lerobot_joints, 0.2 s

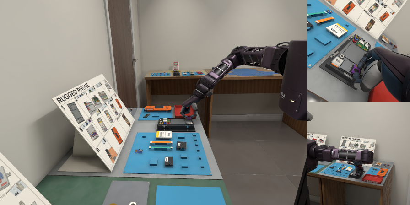R joints 95 78 -123 124 43 -36 66, 426 -251 32, -2 17 -99, 99 11 0, 6, tips 15 25 91, 15 51 93, 6 37 57, -8 34 51, -18 34 46. Torso joints 617. Base. Camera 432 606 411, 18 -93 -32, -98 -18 -4
{"j1.pos": 95.3, "j2.pos": 78.5, "j3.pos": -123.2, "j4.pos": 123.9, "j5.pos": 43.3, "j6.pos": -36.4, "j7.pos": 65.9, "grip.pos": 8, "thumb_x.pos": 14.8, "thumb_y.pos": 24.7, "thumb_z.pos": 91.1, "index_x.pos": 15.4, "index_y.pos": 50.5, "index_z.pos": 92.6, "middle_x.pos": 5.7, "middle_y.pos": 36.7, "middle_z.pos": 56.5, "ring_x.pos": -7.9, "ring_y.pos": 34.3, "ring_z.pos": 50.8, "little_x.pos": -17.9, "little_y.pos": 34.0, "little_z.pos": 45.8, "t1.pos": 617.2, "forward.pos": 0.0, "left.pos": 0.0, "turn_left.pos": 0.0}

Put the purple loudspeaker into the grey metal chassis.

{"j1.pos": 94.8, "j2.pos": 78.3, "j3.pos": -123.2, "j4.pos": 123.6, "j5.pos": 42.9, "j6.pos": -36.0, "j7.pos": 66.3, "grip.pos": 0, "thumb_x.pos": 15.2, "thumb_y.pos": 28.8, "thumb_z.pos": 89.6, "index_x.pos": 15.6, "index_y.pos": 47.4, "index_z.pos": 90.8, "middle_x.pos": 5.7, "middle_y.pos": 36.7, "middle_z.pos": 56.5, "ring_x.pos": -8.0, "ring_y.pos": 34.4, "ring_z.pos": 50.7, "little_x.pos": -17.8, "little_y.pos": 34.0, "little_z.pos": 45.6, "t1.pos": 617.3, "forward.pos": -0.2, "left.pos": -0.1, "turn_left.pos": 0.0}
